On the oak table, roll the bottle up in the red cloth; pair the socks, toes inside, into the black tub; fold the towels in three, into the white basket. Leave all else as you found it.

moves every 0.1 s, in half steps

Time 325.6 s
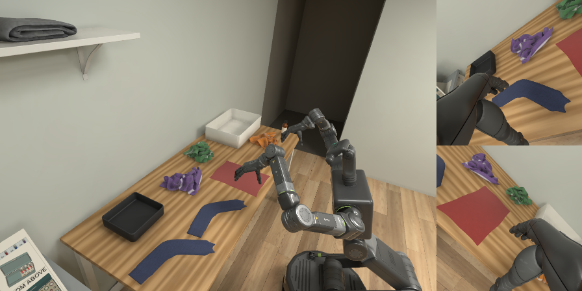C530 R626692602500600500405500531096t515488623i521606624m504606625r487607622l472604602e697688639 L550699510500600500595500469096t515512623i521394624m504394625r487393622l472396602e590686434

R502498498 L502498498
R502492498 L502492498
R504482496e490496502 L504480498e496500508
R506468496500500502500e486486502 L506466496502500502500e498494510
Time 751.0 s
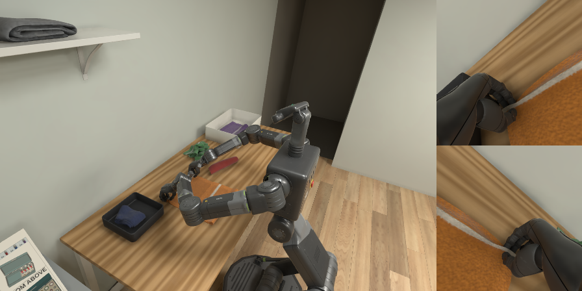C530 R473758591497600502413496548002t517543621i521560624m504561624r488558621l472561609e566681602 L442758535497600502587503451003t516459621i521441624m504440624r487442622l472440609e485694446

Rt502522489i499485495m500492497 Lt503476488i499514495m501507498
Rt503526485i499482493m500490496r500499500l500498500 Lt504471484i499517493m501507497
Rt503528484i499481492m500490496r500499500 Lt505469482i499520492m501509497r500501500l500501500
Rt504530483i500480492m500489496 Lt505469481i499520491m500509496l500502500
Rt504531481i500479491r500499500 Lt505468481i499521491r500502500
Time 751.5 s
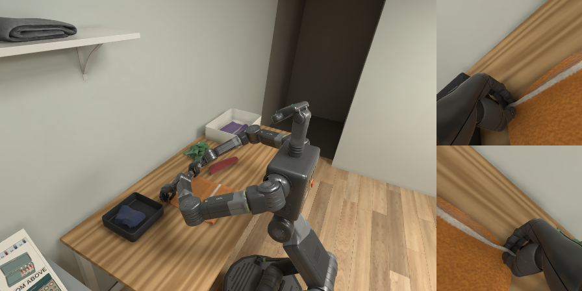C530 R473758591497600502413496548001t517544621i521560625m504559624r488557621l472558609e566681602 L442758535497600502587504451000t516456621i520441624m505442624r487443622l472441609e485694446

Rt504532481m501488495r500499500l501499500 Li499522491m500510496r500502500l500502500
Rt503532480i496478491r500498500
Rm501488495l500499500 Lt506467480i501523490
Rt501533480l500499500 Li493522490m501510496r500502500l501502500
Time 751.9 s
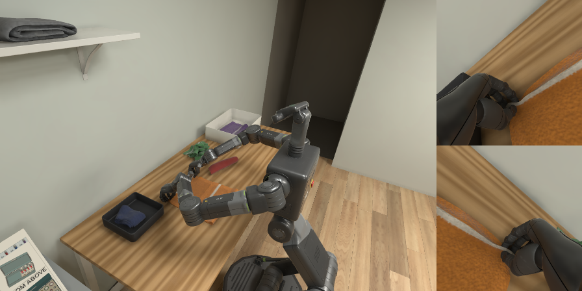C530 R473758591497600502413496548000t519544621i524560625m504558625r488555621l473557609e566681602 L442758535497600502587504452000t518454621i527442625m504444623r487445622l472443609e485694446

Rm501488495r500499500l500499500
Ri497477490l500499500 Li497524489
Rm501488495r500499500l500499500
Rl500499500
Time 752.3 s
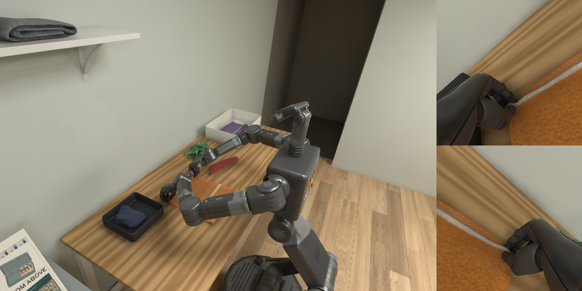C530 R473758591497600502412496548000t517545622i517561625m504557624r488554621l472556609e566681602 L442758535497600502587504451000t516454621i522440625m504444623r487447622l473445609e485694446

Rt504533479i502475489 Lt505469480
Rr500499500 Li499525489
R504494498 L502496496
R508480496500500500500m501489495l500499500 L506482492500500502500
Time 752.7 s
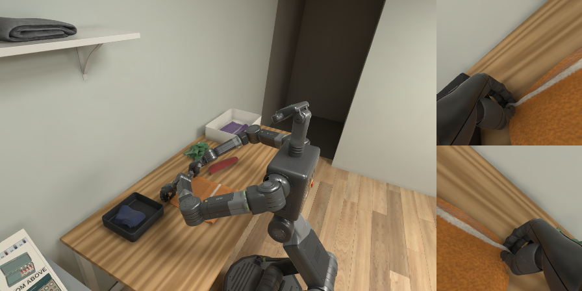C530 R474758591497600502413496548000t521545622i523560625m504556624r488553621l472555609e567680602 L442758535497600502587503451000t516454621i521440625m504444623r487447622l473445609e485694446

R512462492502500502500t501534479 L512462490m501509496
R518444492502500504500e516468520 L516444488502500504500t505468480e489474476
R522436490502500506500i496475489e520464522 L522436488502500506500r500501500
R526436487502500506500m501490495r500499500e524466521 L524438483502498506500
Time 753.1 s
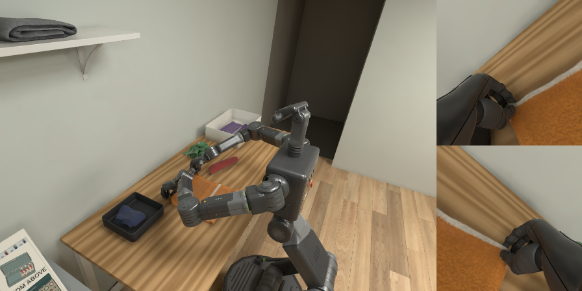C530 R476750590495600503413494548000t521545622i523561626m504554624r488553621l472554609e570675606 L445750533495600503587506451000t516454621i521440626m504444624r487447622l473445609e483690442

R528442485504500508500i496474489l500499500e524472519 L528442483504498506500l500501500
R532448483506500508500 L530446481504500508500i498526489m501510496
R540452479506500510500 L537452477506500510500
R545452475506500512500 L545452475506500512500
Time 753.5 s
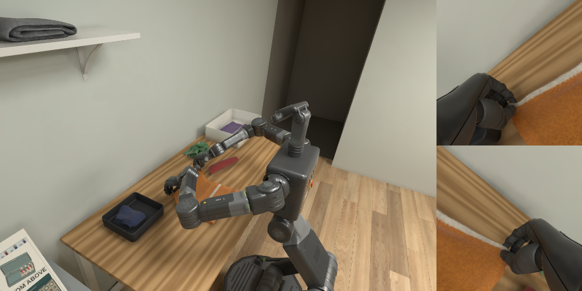C530 R482739587489599506413487548000t521545622i523561626m505554624r488552621l472553609e575671610 L450740529489599506587512452000t517454621i524440626m505444624r487448622l473446609e482687435

R551454471506500514500t500534478 L553454471508500514500t504467479i496526488m500511495r500501500
R557460469508500516500 L557458469508500516500l500501500
R561466467508500516500i497473488e534496517 L559466465508500518500
R563476467510500516500e528500513 L561476465508500518500
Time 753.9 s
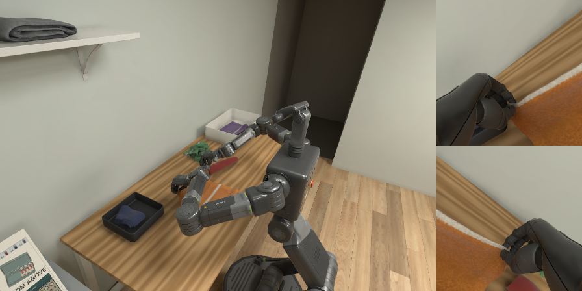C530 R490732582480597511415477547000t521546622i523561626m505554624r488552621l472553609e582670613 L459732524480597511585522453000t516454621i522440626m504444624r487449622l473446609e484687427

R563488465510500516500e524512509 L563488465508500516500
R567502462510500518500t501534479e522524508 L567502462508500516500
R575514458510500518500e520534506 L573512458510500518500
R579522456510500520500e516544502 L579522456510500520500
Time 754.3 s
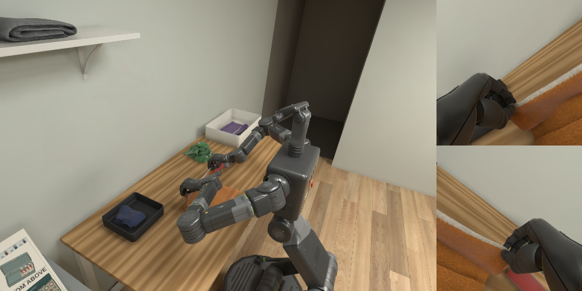C530 R504731574468593518419463545000t521546622i521562626m505554624r488552621l472553609e587673615 L472731517468593518582537455000t516454621i521440626m503444624r487449622l473447609e486690420

R577528456510500518500e510550498 L577528456510500520500
R571532460508500518500r500499500e506552492 L573532462510500518500
R557534467508500516500e500552488 L559536469508500516500
R547540473508500514500e498552486 L547540475506500514500
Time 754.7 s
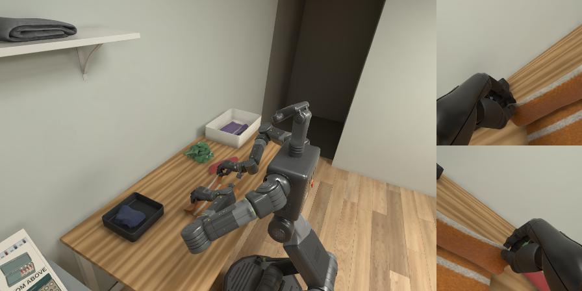C530 R517737567457587524424451542000t521547622i521562627m505555625r488551621l472553609e588683614 L485737509457587524576549458000t516453621i521440626m503444624r487449622l473447609e491698416

R537548477506500510500e496552484 L538546479504500510500
R530552481504500508500e502554484 L532550483504500508500
R526552483504500508500e514560484 L528552485504500508500
R526546483504500510500e524564483 L528546485504500510500
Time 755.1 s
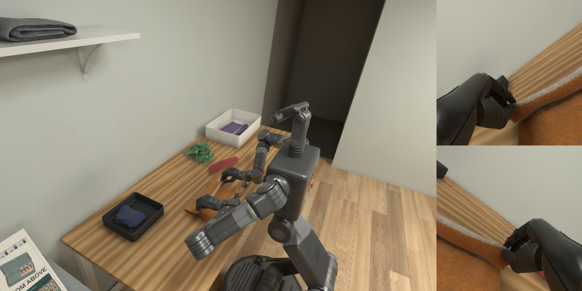C530 R523746563452583527427445540000t521547622i521562627m505555625r488551621l472553609e589694611 L491746506451583526573555460000t516453621i521440626m503444624r487449622l473447609e495705415

R526536485506500510500e528558483 L526536485506500510500
R524526485506500512500e526550483 L524526487506500512500
R522518488508500514500e522542486 L522518488508500514500
R520514490508500514500e520536486 L520514490508500514500
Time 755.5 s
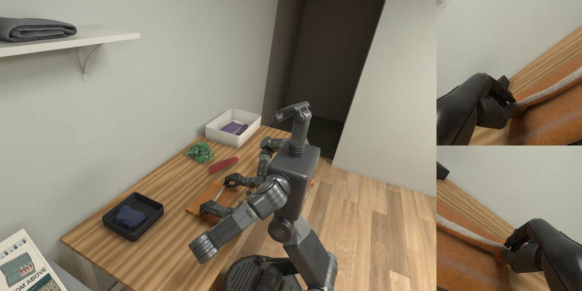C530 R527751561446579530431439538000t521547622i521562627m505555625r488551621l472553609e594704608 L495751504446579529569561462000t516453621i521440626m503444624r487449622l473447609e498710415

R516508494506500512500e516528490 L516508492506500510500
R508502496e510514494
L502500498500500502500
L500500500
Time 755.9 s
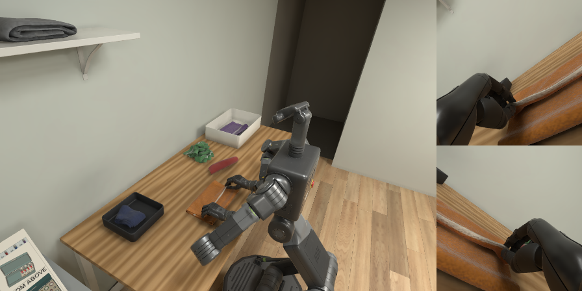C530 R529752560441574533435433536000t521547622i521562627m505555625r488551621l472553609e596707606 L498752502441574532565567464000t516453621i521440626m503444624r487449622l473447609e500712414

hold
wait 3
L498498500
hold
hold
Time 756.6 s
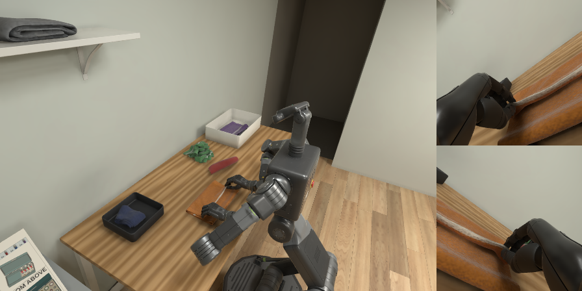C530 R529753560441574532435433536000t521547622i521562627m505555625r488551621l472553609e596707606 L497753502441574532565567464000t516453621i521440626m503444624r487449622l473447609e500712414

hold
Rt500530481i499473488m500490495r500501500 Lt505470482i498526489
R500498500t498516491i499481493m500495497r500503500l500503500e512506500 Lt502484492i499517493m501506497r500497500l500497500
Rt495496500i500493497m499502500r500508500l500506500e518510500 L500498500t500504501i499506498m501499500r500493500l500494500
R502496500500500498500t495488503i502496499m500504501 L500496500t498511503i498502499m501498501r500493500
Rt494483503i501500499m500509501r500509500l500507500 Lt498517503i498498499m501493501r500491500l500494500
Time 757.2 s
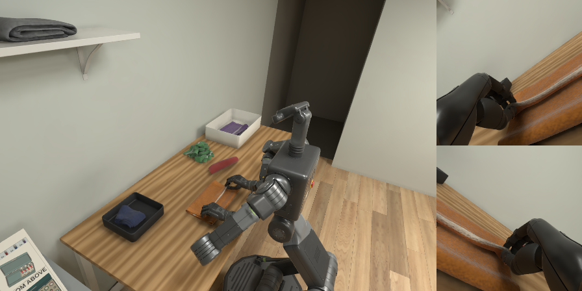C530 R529752560442574532435433536001t519542622i521561626m504556624r488557621l472558609e598708606 L497753502441574532565567464001t516457622i522440626m504442625r487443622l473442609e500712414

R500494500t494486502i501499499m500506501r500503500 L500494500500500498500t498513503i499500499m500496501r500497500l500496500
R500494500t498489500i500506499m500508500r500507500l500508500 L500494500t500511501i500494500m500493500r500493500l500492500
R500494500498500498500t500498500i500502500m500501500r500502500l500503500 L502492500498500498500t500502500i500498500m500499500r500498500l500496500
R502492500498500496500t501496500i500507500m500506500r500507500l500507500 L502492500498500496500t501505499i500493500m500494499r500493500l500492500
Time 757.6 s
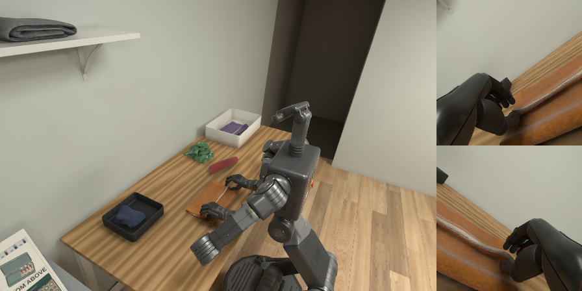C530 R529751560442575532434434536021t514528624i521563625m504565625r488564621l472566609e598708606 L498752502442575532566566464020t515472625i521437625m504436626r487436622l473435609e500711414

R500490500496500494500t501499500i500504500m500503500r500504500l500504500 L502490502498500494500t500500499i500498500m500499500r500498500l500498500
R500486500496500492500t501493500i500508500m500508500r500508500l500508500 L500488502496500492500t500506500i500493500m500493500r500493500l500493500
R498484498494500490500t500498500i500502500m500502500r500502500l500502500 L500484502494500490500t500502500i500498500m500498500r500498500l500497500
R498482498494500488500t500493500i500506500m500506500r500506500l500506500 L500482502492500488500t500507500i500493500m500493500r500493500l500492500
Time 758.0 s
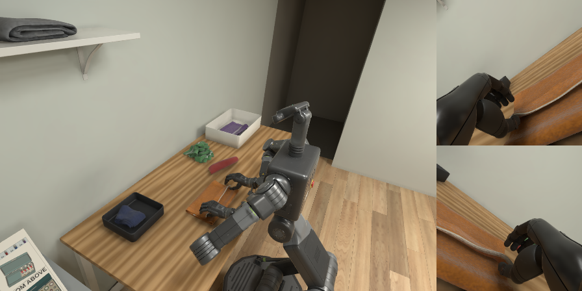C530 R530750559446579530431438538032t515524624i521570625m504570625r488570621l472572609e598706608 L498750502446579530569562462029t515475624i521431625m504431625r487431622l473429609e499710414

R498482498492500486500t500498500i500502500m500502500r500502500l500503500 L500482502492500486500t500502500i500498500m500498500r500498500l500498500
R494480500492500482500t500493500i500507500m500507500r500507500l500508500 L496480504492500482500t500507500i500493500m500493500r500493500l500493500e482478504
R490480502490500478500t500498500i500502500m500502500r500502500l500502500 L492480506490500478500t500502500i500498500m500498500r500498500l500498500
R484478506487500474500t500493500i500506500m500506500r500506500l501506500 L486476510487500476500t500507500i500493500m500493500r500493500l500493500
